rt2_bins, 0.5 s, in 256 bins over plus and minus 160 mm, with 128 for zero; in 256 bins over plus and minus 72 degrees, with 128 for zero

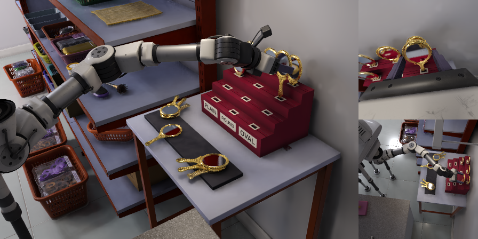R 1051 97 264, 85 25 -46, 28 -96 0, 70. Base. Camera 561 -805 738, 15 82 -55, 97 -23 -8

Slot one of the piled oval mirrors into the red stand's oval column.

0 128 128 98 128 128 128 110 128 128 128
